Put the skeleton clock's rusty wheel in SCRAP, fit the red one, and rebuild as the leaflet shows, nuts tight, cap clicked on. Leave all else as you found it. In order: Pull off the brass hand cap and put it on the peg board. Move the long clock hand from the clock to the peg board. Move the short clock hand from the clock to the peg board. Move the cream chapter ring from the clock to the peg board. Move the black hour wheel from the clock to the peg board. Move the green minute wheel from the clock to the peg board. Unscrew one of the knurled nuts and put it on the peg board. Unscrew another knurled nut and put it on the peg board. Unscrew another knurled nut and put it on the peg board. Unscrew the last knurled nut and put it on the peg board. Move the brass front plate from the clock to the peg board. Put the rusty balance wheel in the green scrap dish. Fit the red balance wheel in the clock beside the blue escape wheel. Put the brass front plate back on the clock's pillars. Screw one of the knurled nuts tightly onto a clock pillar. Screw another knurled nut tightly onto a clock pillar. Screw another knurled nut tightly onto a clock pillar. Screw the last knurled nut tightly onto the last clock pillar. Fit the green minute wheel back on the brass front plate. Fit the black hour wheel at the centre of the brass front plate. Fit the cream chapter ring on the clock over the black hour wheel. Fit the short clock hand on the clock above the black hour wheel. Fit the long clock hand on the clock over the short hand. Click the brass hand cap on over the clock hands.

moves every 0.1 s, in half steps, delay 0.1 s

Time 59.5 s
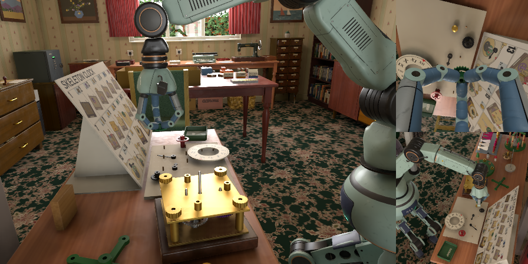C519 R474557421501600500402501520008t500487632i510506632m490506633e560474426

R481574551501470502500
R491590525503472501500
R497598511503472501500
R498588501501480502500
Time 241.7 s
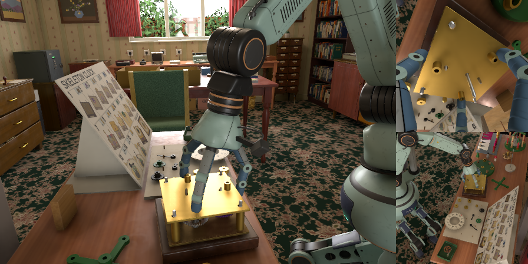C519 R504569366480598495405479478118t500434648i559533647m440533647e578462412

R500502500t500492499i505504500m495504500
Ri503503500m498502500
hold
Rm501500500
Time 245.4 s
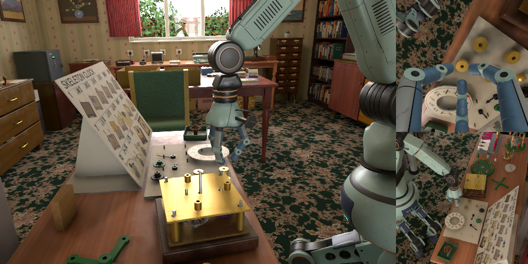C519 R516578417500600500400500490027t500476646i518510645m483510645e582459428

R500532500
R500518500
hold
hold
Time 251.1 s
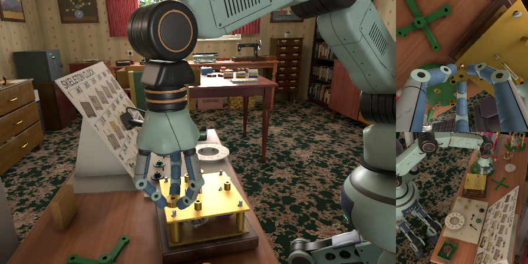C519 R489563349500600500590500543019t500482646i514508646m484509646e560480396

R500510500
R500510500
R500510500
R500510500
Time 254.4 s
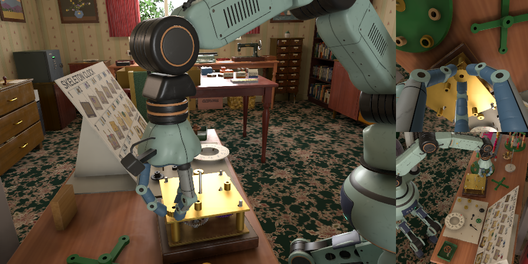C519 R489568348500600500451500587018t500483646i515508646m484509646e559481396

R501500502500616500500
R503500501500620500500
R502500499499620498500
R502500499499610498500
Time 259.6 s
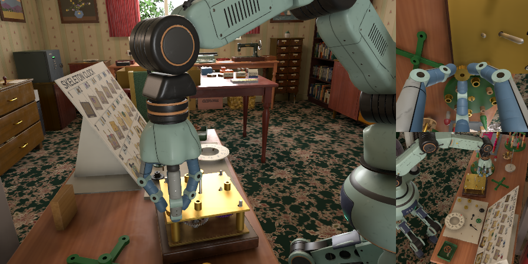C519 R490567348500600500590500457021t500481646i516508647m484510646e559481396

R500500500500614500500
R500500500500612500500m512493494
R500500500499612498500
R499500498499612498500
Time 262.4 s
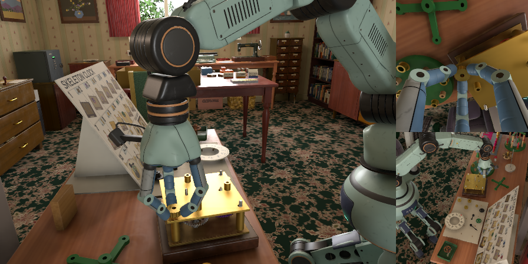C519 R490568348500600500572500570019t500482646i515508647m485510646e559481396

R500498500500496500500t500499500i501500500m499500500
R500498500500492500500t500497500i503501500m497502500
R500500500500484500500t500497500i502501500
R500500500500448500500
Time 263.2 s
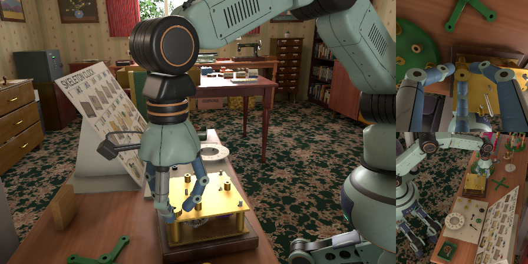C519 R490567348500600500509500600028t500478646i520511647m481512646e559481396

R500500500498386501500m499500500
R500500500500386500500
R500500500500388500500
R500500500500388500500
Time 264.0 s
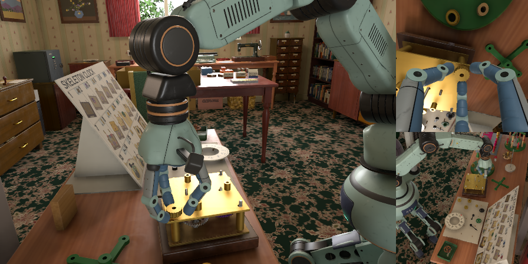C519 R490567348500600500400500497030t500477647i520511647m480512647e559481396

R500500500500388500500
R500500500500388500500
R500500500500388500500
R500500500501386502500
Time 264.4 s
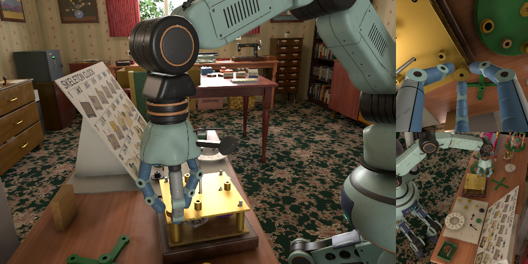C519 R490567348500600500436500423030t500477647i520511647m480512647e559481396

R500500500501388502500
R500500500500388500500
R500500500500388500500
R500500500500388500500
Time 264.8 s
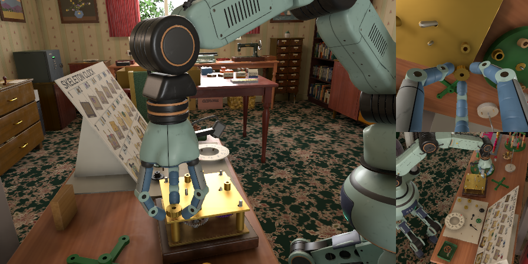C519 R490567348500600500515500401030t500477647i520511647m480512647e559481396

R500500500500388500500
R500500500500386500500
R500500500498386501500
R500500500498386501500
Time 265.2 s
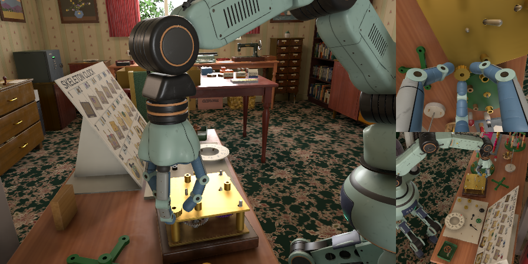C519 R490567348500600500584500446030t500477647i520511647m480512647e559481396

R500500500500386500500
R500500500501386502500
R500500500499394503500
R500500500500434500500
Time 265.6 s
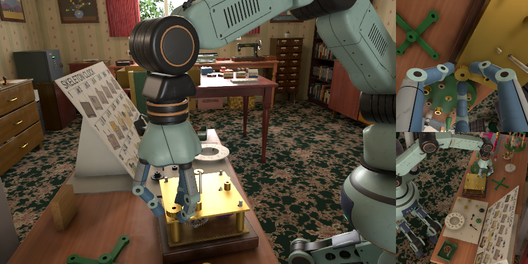C519 R490567348500600500596500527030t500477647i520511647m480512647e559481396

R500500500500478500500
R500500500500496500500
hold
Rt500506500i495497500m505497500
R500502500500504500500
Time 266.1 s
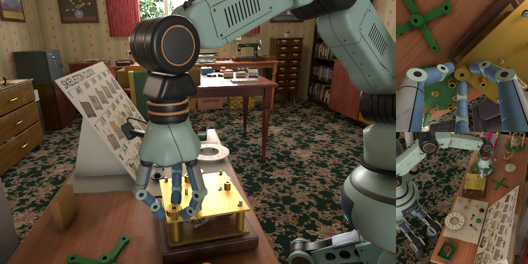C519 R490567348500600500589500545030t500477647i520511647m480512647e559481396

R500502500500516500500t500506500i495497500m505497500
R500500500500552500500t500501500i499500500m505497500
R500500500500590500500t500504498i495498498m504497498
R500502500499610498500t500508496i489494495m509494495
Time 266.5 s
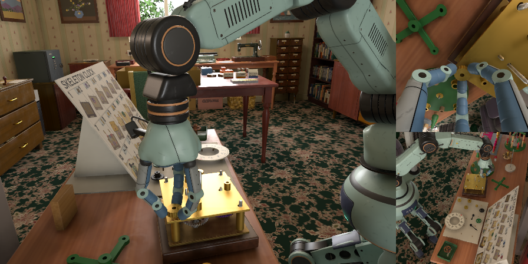C519 R490567348500600500596500528022t500482648i517509648m484510648e559481396

R500502500499614498500t500512494i484492491m513492491
R500500500502614499500m513492492
R500500500502612499500
R500500500500614500500
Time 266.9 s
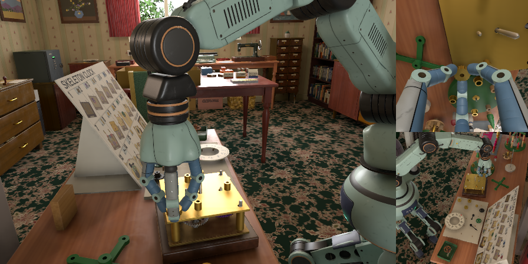C519 R490568348500600500586500449019t500483646i516509647m485509646e559481396

R500500500500616500500
R500500500500614500500
R500500500499614498500
R500500500499614498500
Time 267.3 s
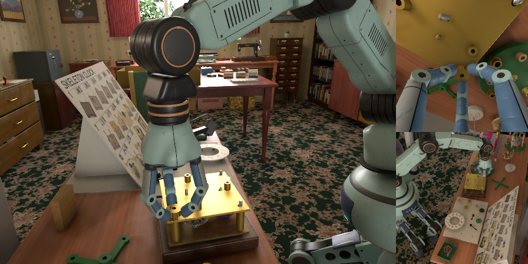C519 R490568348500600500518500402019t500483646i516509646m485509646e559481396

R500500500500612500500
R500500500502614499500
R500500500500614500500
R500500500500614500500
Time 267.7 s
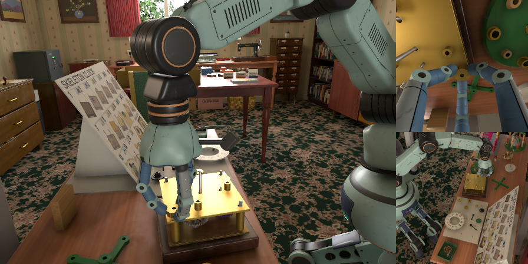C519 R490568348500600500438500421019t500483646i516509646m485509646e559481396

R500500500500614500500
R500500500499612498500
R500500500499614498500
R500500500500614500500
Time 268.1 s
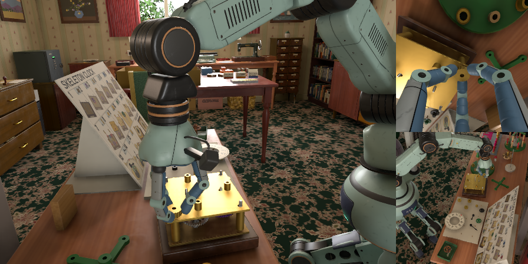C519 R490568348500600500400500494019t500483646i516509646m485509646e559481396

R500500500500614500500i486492493m512491493
R500500500500612500500
R500500500500614500500
R500500500502614499500
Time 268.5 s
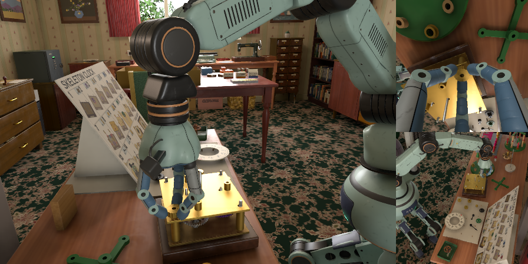C519 R490568348500600500429500571019t500483646i516509646m485509646e559481396

R500500500502612499500
R500500500500614500500
R500500500500614500500
R500500500500614500500
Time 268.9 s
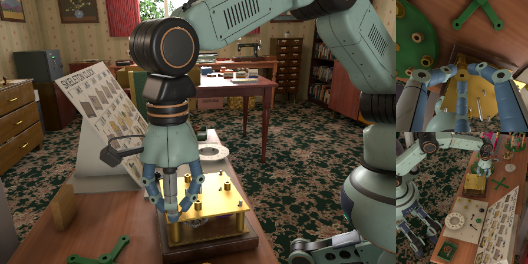C519 R490568348500600500506500600019t500483646i516509647m485509646e559481396

R500500500500606500500
R500500500500566500500
R500500500500524500500
Rt500509496i488493494m510492494
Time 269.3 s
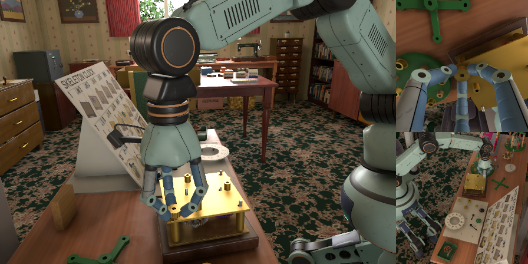C519 R490568348500600500569500572019t500483646i516509646m485509646e559481396

Rt500508497i490494495m508493495
Rt500506498i492496497m506495497
R500498500500498500500t500502499i497499499m503498499
R500498500500496500500t500499500i501500500m500501500
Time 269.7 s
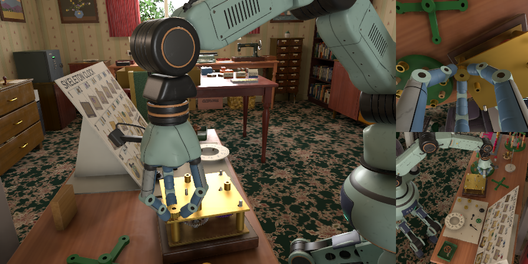C519 R490568348500600500571500571020t500482647i516509647m484509646e559481396

R500500500500492500500t500497500i503501500m498502500
R500500500500484500500t500496500i504502500m497502500
R500500500500448500500
R500500500500410500500
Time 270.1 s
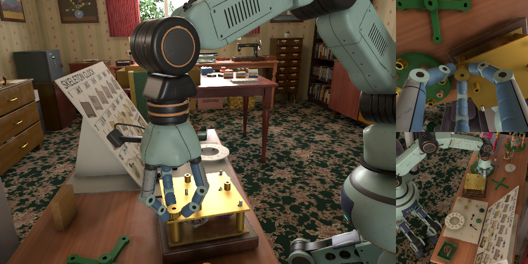C519 R490568348500600500566500575026t500479647i519510647m482510647e559481396

R500500500500392500500i500501500
R500500500500388500500t500499500m499500500
R500500500500388500500
R500500500500388500500
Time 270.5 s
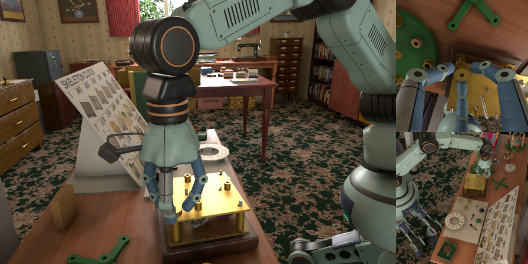C519 R490568348500600500497500600029t500477647i520512647m481511647e559481396

R500500500498386501500
R500500500498388501500
R500500500500388500500
R500500500500388500500
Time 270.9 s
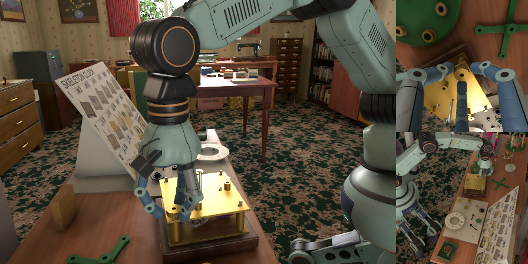C519 R490568348500600500424500564030t500477647i520512647m480511647e559481396

R500500500500386500500
R500500500500386500500
R500500500500388500500
R500500500500388500500
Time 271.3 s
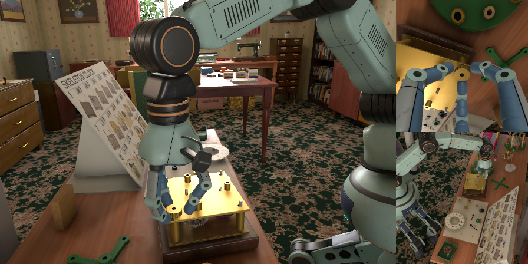C519 R490568348500600500401500485030t500477647i520512647m480511647e559481396

R500500500498386501500
R500500500498386501500
R500500500500388500500
R500500500501386502500
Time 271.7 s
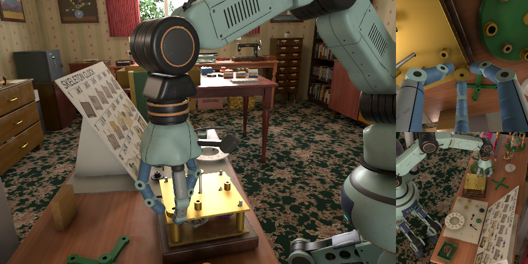C519 R490568348500600500445500417030t500477647i520512647m480511647e559481396

R500500500501388502500
R500500500500388500500
R500500500500388500500
R500500500500386500500
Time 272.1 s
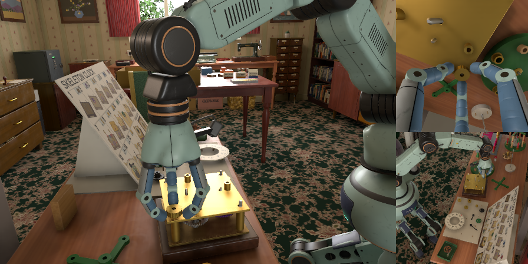C519 R490568348500600500525500403030t500477647i520512647m480511647e559481396

R500500500500386500500
R500500500500386500500
R500500500498390501500
R500500500498388501500
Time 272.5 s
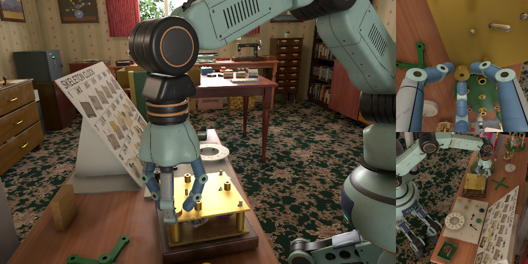C519 R490568348500600500589500455030t500477647i520512647m480511647e559481396

R500500500500388500500
R500500500501394502500
R500500500498436501500
R500500500500476500500
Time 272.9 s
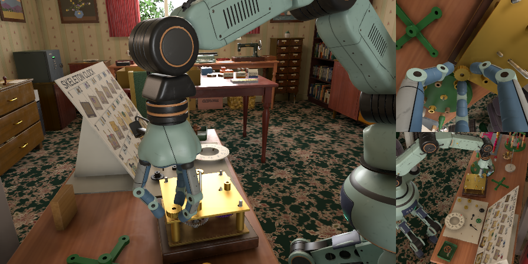C519 R490568348500600500594500535030t500477647i520512647m480511647e559481396

R500500500500496500500
hold
Rt500506500i495497500m505497500
R500500500500504500500
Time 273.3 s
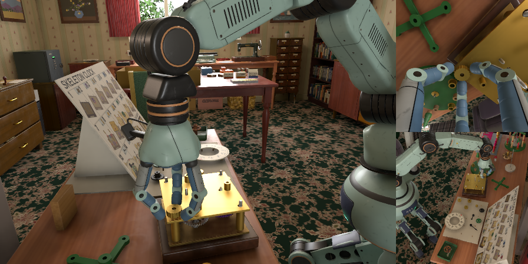C519 R490568348500600500590500545030t500477647i520512647m480511647e559481396

R500500500500516500500t500506500i495496500m505497500
R500500500500552500500t500501499i495496499m501500499
R500500500500590500500t500505498i494497497m506497497
R500502500500610500500t500511495i487493493m513492493
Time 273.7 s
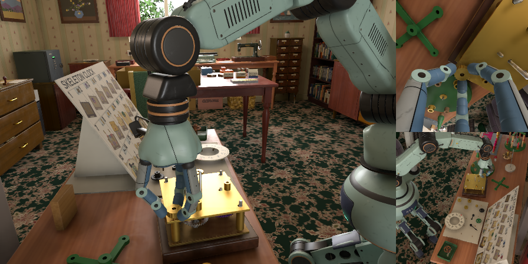C519 R490568348500600500598500519022t500481647i516509648m484510647e559481396

R500500500500614500500t500517492i481490488m519488489
R500500500499614498500i480489488
R500500500499614498500
R500498500502612499500
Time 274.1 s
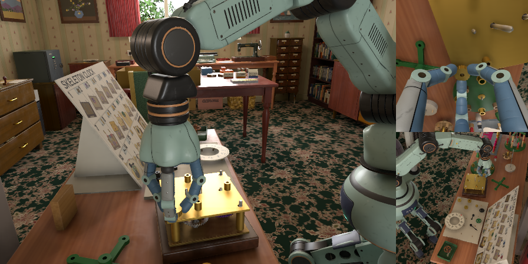C519 R490568348500600499579500439018t500483647i515509647m485508646e559481396

R500498500502612499500
R500498500499612498500
R500498500499612498500
R500498500500614500500
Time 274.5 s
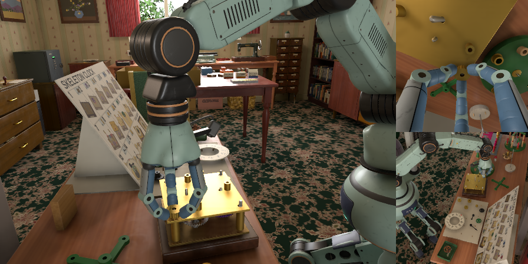C519 R490568348500600500507500400018t500483647i515509647m485508646e559481396

R500498500500614500500
R500498500500612500500
R500498500499614498500
R500498500499612498500
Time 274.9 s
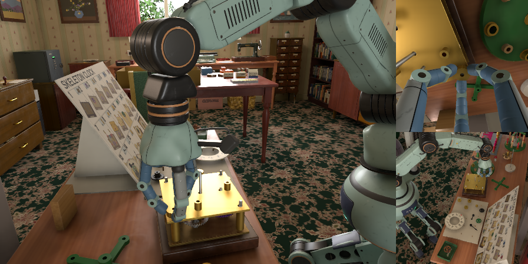C519 R490568348500600500430500429018t500483647i515509647m485508646e559481396

R500498500500614500500
R499498498500612500500
R499498498500614500500
R499498498499614498500
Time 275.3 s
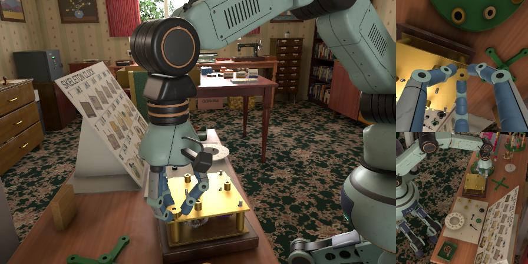C519 R490568348500600500400500505018t500482647i515509647m485507646e559481396

R499498498500614500500m519491489
R500498500500614500500
R499498498500610500500
R499498498500594500500
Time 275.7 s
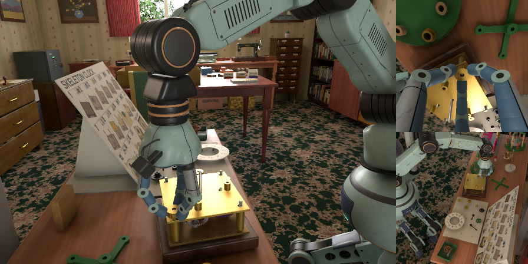C519 R490568348500600500438500578018t500483647i515509647m485509646e559481396

R499498498500578500500
R498498501500568500500
R498498501500566500500i479492488m516486489
R498498501500550500500
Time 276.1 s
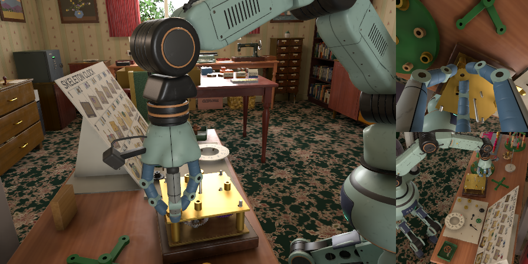C519 R490568348500600500491500600018t500483646i517505647m488512646e559481396

R500500500500492500500i477495488m514484490
hold
hold
hold
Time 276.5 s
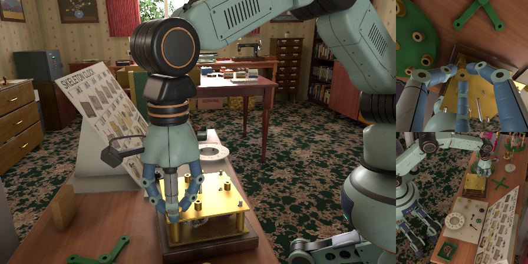C519 R490568348500600500493500600018t500483647i516507647m486510646e559481396

Ri478494488m515484489
R500500500500506500500
R500500500500540500500
R500500500500576500500i477495488m514483489
R500500500500564500500
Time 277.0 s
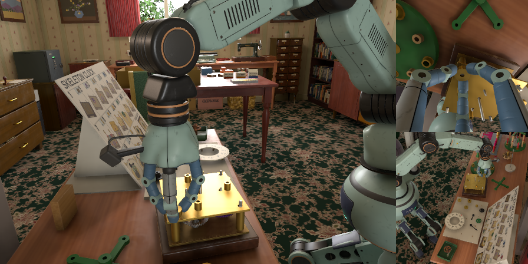C519 R490568348500600500504500600018t500483646i516507647m486510646e559481396

R500500500500526500500
Ri476497488m513482490
hold
R500500500500502500500t501515492i475498487m512481489
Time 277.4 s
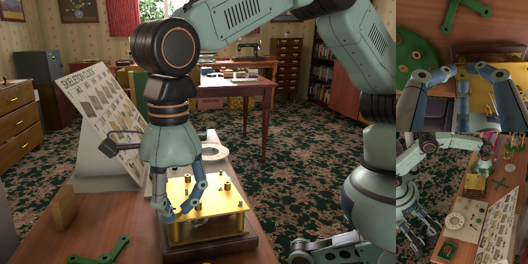C519 R490568348500600500532500595018t500483646i516506647m487511646e559481396

R500500500500516500500
R500500500500532500500
R501500502500526500500i475499487m512480489
hold
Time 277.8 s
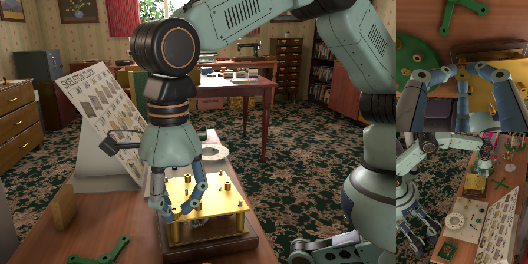C519 R490568348500600500542500591018t500483646i516506646m487510646e559481396

hold
Rt501512494i479498490m511485491
R500498500t500505498i492499497m504494497
Rt500499500i501500500m499500500
Rt500497500i502502500m497501500
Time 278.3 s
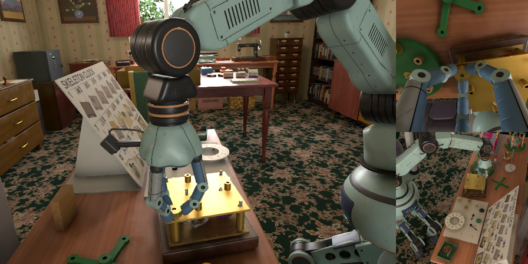C519 R490568348500600500546500589019t500482646i517506646m487511646e559481396

R500498500500502500500t500496500i503503500m495501500
Rt500493500i505506500m492502500
Rt500495500i504505500m494501500
Ri502504500
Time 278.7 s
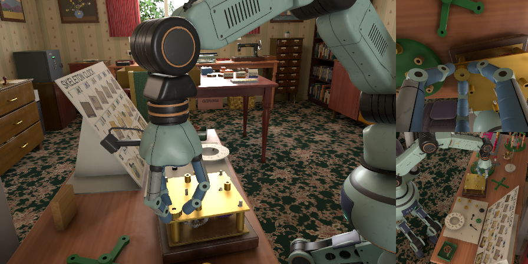C519 R490568348500600500547500588028t500477647i520509647m482513646e559481396

hold
hold
R500498500
R500482500500498500500
R502464504500494500500
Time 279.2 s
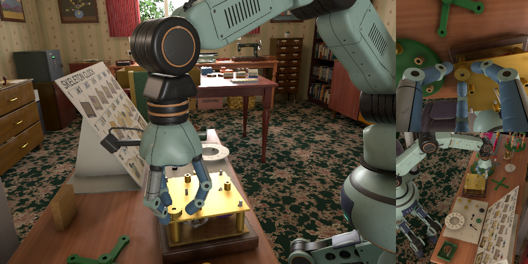C519 R490568348500600500547500588035t500475647i522513647m478513646e559481396

R509446518500472500500
R518438538500448500500
R529454564500432500500
R538474584500424500500
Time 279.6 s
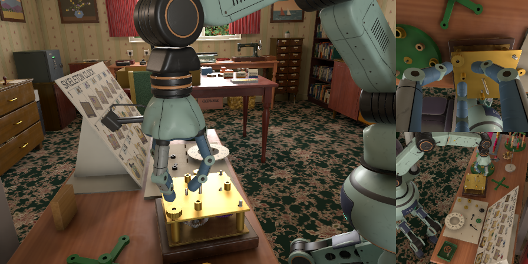C519 R492557352500600500528500596035t500475647i522513647m478513646e563476400

R543490595500422500500
R544498597502424499500
R544500597502422499500
R541500596500422500500
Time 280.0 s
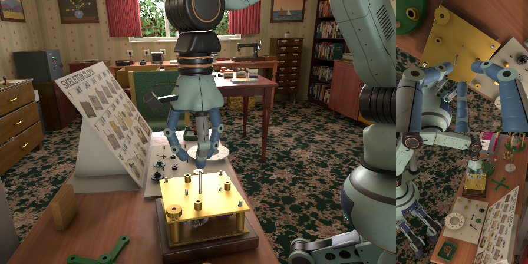C519 R500554372500600500471500596035t500475647i522513647m478513646e574465412

R541502596500422500500
R542506593502422499500
R539524586502424499500
R533546571502426499500
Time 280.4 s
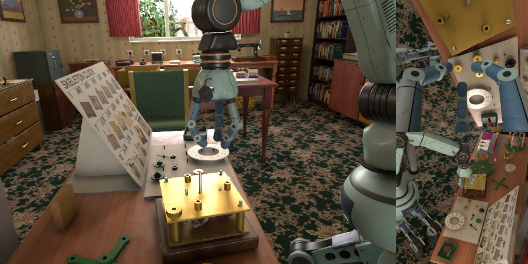C519 R510554393500600499423500564035t500475647i522513647m478513646e585457423

R521568548502428499500
R511582526503432501500
R503574510501444502500
R501554502500460500500
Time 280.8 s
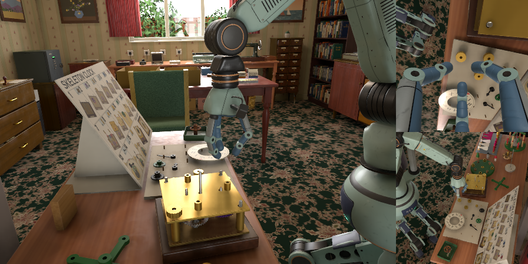C519 R515568404500600500401500515035t500475647i522513647m478513646e585457425

R500530500500476500500
hold
hold
hold
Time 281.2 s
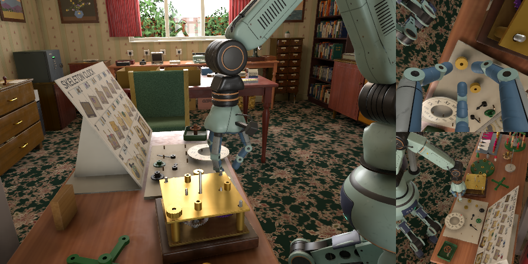C519 R515576404500600500400500495035t500475647i522513647m478513646e581459424

R500522500
R501542502
R500544500
R500532500
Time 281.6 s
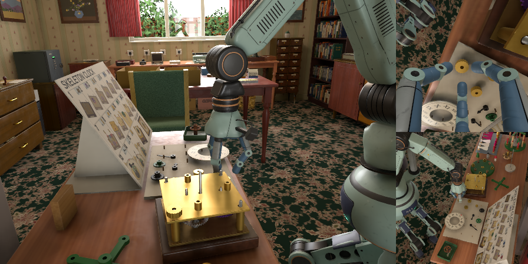C519 R515580404500600500400500495035t500475647i522513647m478513646e579460424

R500518500
hold
hold
hold
